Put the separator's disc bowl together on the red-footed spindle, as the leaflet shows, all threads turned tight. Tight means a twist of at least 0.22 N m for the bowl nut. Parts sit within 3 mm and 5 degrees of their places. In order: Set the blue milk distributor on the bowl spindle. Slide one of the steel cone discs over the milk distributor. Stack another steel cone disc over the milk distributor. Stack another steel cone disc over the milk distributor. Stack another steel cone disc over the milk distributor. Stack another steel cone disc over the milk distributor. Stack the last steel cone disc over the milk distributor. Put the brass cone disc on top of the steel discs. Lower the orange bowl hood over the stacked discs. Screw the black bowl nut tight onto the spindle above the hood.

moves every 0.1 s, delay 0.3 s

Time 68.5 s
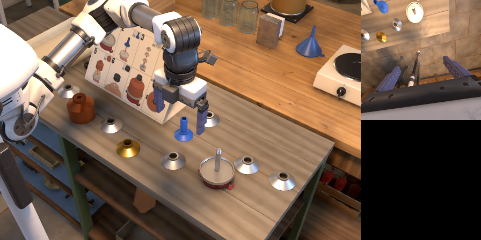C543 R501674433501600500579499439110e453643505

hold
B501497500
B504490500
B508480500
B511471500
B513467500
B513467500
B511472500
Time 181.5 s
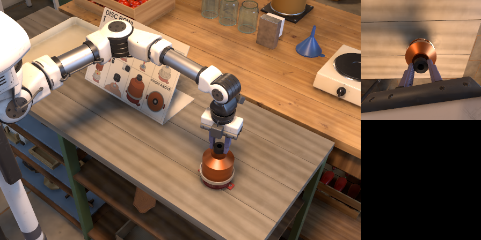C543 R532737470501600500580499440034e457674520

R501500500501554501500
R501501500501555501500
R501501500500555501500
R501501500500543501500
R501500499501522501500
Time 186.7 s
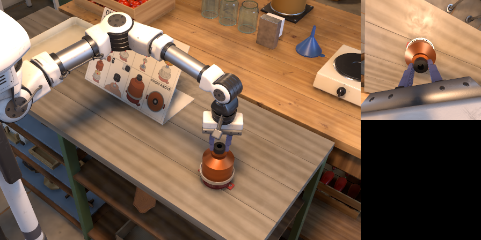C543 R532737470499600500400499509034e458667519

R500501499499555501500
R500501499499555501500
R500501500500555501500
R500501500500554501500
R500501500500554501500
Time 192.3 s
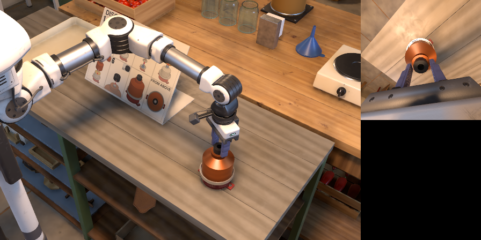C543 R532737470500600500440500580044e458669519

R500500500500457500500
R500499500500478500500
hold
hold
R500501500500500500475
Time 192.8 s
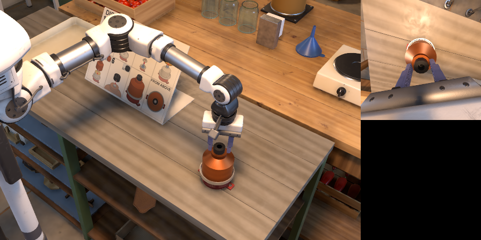C543 R532737470500600500400500506044e458668519

hold
R500500500
hold
hold
hold
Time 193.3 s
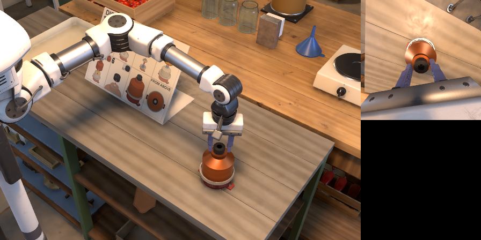C543 R532737470500600500400500505042e458668519

R501500500500512500500
R501500500500533500500
R501500500500549500500
R501500500500554500500
R501500500500555501500
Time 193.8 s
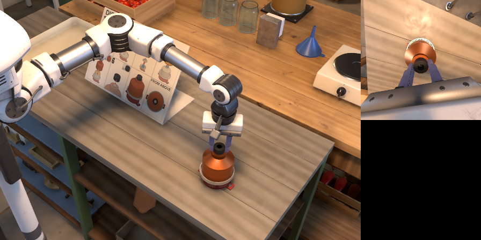C543 R532737470500600500403500525035e458668519

R501500500500555501500
R501500500500555501500
R501500500500555501500
R501500500500555501500
R501500500500554501500
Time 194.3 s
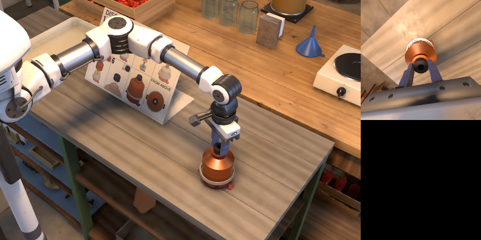C543 R532737470500600500467500594035e457670519

R501500500500554501500
R501500500500555501500
R501500500499555501500
R501500500499555501500
R501500500499555501500
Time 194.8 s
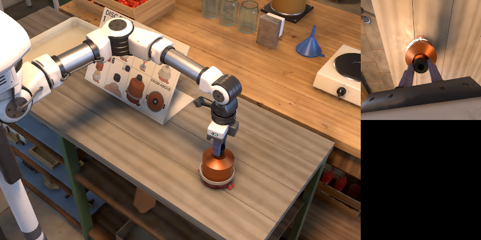C543 R532737470500600501560499580035e458672520

R501500500499555501500
R501500500500555502500
R501500500500555502500
R501500500500555502500
R501500500499555501500
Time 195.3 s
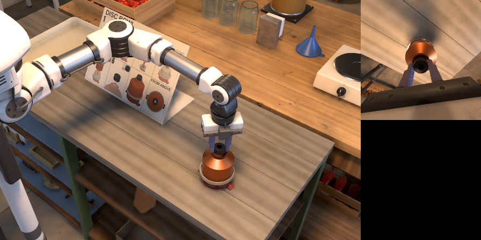C543 R532737470501600500600499494035e458674520

R501500500500555502500
R501500500500554501500
R501500500500554501500
R501500500500555501500e500506500
R501500500500555501500
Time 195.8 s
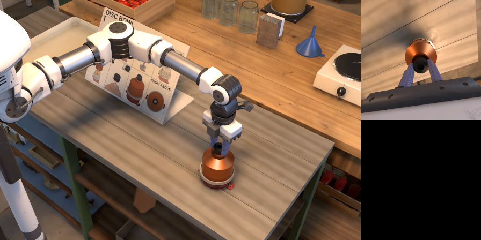C543 R532738470500600500551500414035e457675520

R501500500500555501500
R501500500500543501500
R501500499500522500500
R501500499500507500500
hold
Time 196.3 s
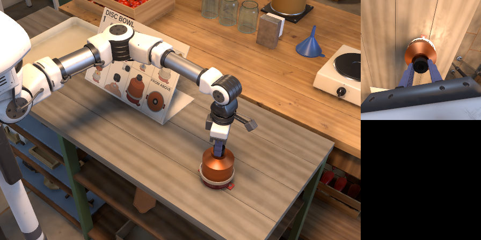C543 R532738470500600500462500408035e458677520

hold
R501500500500500500510
hold
hold
hold
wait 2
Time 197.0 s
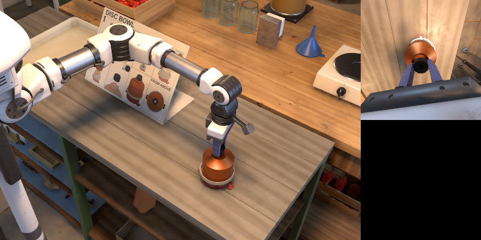C543 R532738470500600501456500410037e458677520

R500500500500488500500
R500500500500467500500
R500500499500452499500
R500500499500446499500
R499500500500445499500
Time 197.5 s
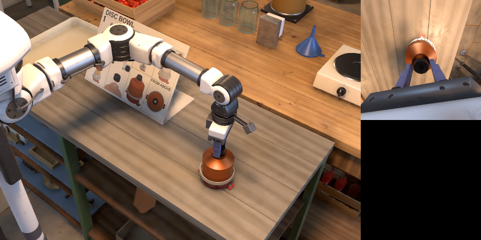C543 R532738470500600500476500403045e458676520

R500500501501445500500
R500500501501446500500
R500500500500446499500
R500500500500445499500
R500500500500445499500
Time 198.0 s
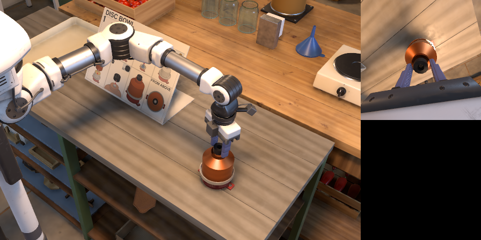C543 R532738470499600501567501426045e458675520

R500500500501445499500
R500500500501446500500e501500499
R500500500500446500500
R500500500500445499500
R500500500501445499500
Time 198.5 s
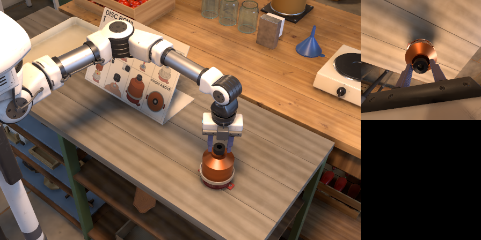C543 R532738470500600501599500516045e458674520

R500499500501445499500
R500500500500446499500
R500500500500446499500
R500500500501445499500
R500500500501445499500
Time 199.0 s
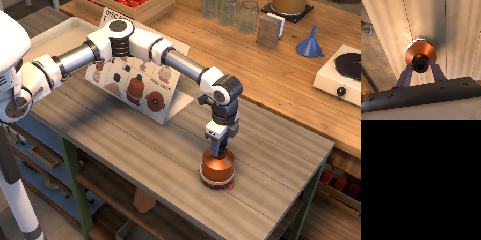C543 R532738470500600500541500591045e458672520

R500500500500446499500
R500500500500446499500
R500500500500445500500
R500500500500445500500
R500500500501445499500
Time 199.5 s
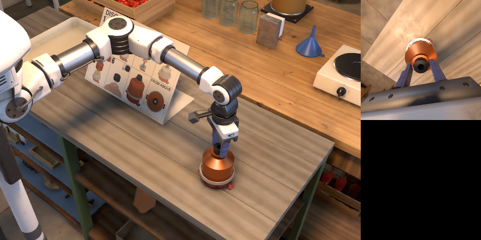C543 R532738470500600500446500584045e458670519

R500500500501446499500e500496499
R500499500500457499500
R500500500500478500500
R500500500
hold
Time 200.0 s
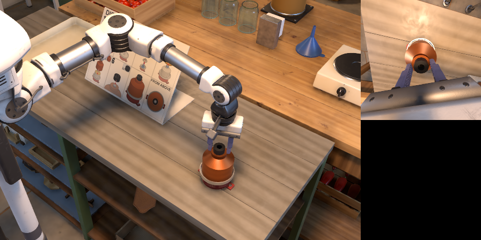C543 R532738470500600500400500507045e458668519

R500500500500500500475
hold
hold
hold
hold
hold
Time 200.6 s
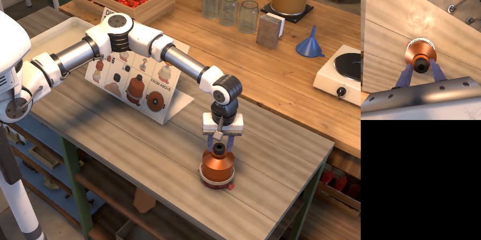C543 R532738470500600500400500501037e458668519

R501500500500512500500
R501500500500532500500
R501500500499546500500
R501500500499552501500
R501500500500553501500
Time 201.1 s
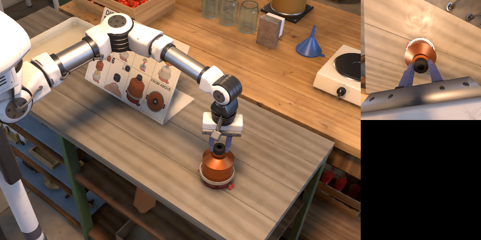C543 R532738470500600501402500521035e458668519

R501500500500553501500
R501500500500553501500
R501500500500553501500
R501500500500553501500
R501500500500553501500
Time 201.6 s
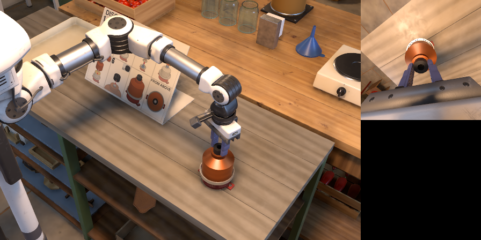C543 R532738470500600500459500591035e457670519

R501500500500553501500
R501500500500553501500
R501500500500553501500
R501500500500553501500
R501501500499553501500
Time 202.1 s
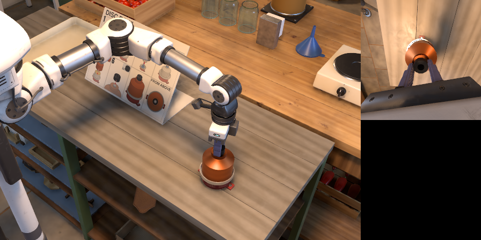C543 R532738470500600500550500586035e458672520

R501501500499553501500
R501501500499553501500
R501501500499553501500
R501501500499553502500
R501501500500554502500
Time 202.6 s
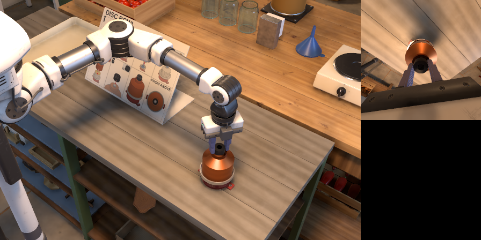C543 R532738470501600501600499510035e458674520

R501500500500553502500
R501500500500553501500
R501500500500547501500
R501500500500536501500
R501500500500528501500
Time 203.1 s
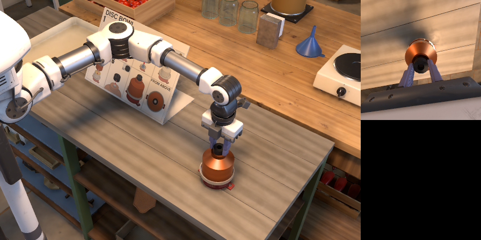C543 R532738470500600500566500425035e457675520

R501500500500525501500
R501500500500525501500
R500500499500525500500
R500500499500520500500
hold
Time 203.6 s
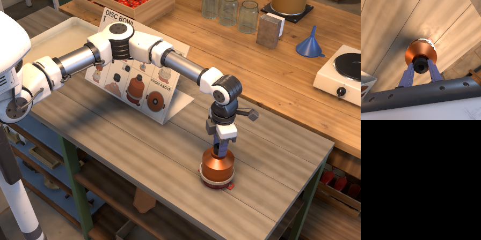C543 R532738470500600500518500402035e458676520

hold
R500500500501503500500
hold
hold
R500500500501503500526
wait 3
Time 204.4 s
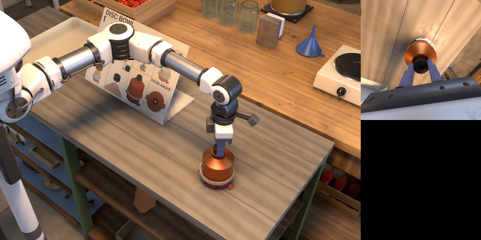C543 R532738470500600500503500400034e458676520

hold
hold
R500497500500500500520
R500491500
R499481500
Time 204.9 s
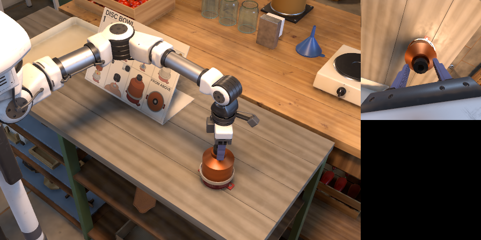C543 R532738470500600501500501400060e458676520

R498471500e498490501
R494464499
R486461498
R477465498
R471473498
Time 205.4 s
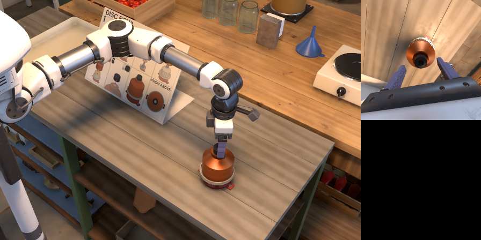C543 R531729470500600501500501400080e457671520

R473481498
R480488498499500501500
R488494499
R495498500
hold
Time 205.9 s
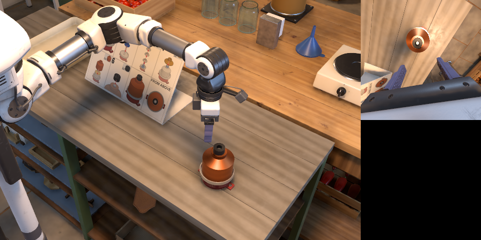C543 R519714469501600501500501400080e450664526

hold
hold
hold
hold
hold
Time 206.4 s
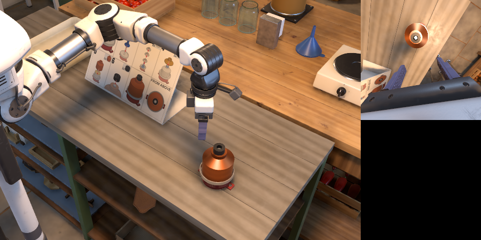C543 R517713469500600500500500400080e449664526

hold
hold
hold
hold
hold
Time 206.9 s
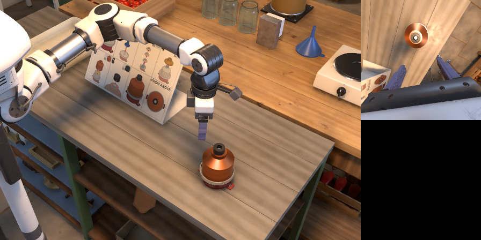C543 R517713469500600500500500400080e449664526

done
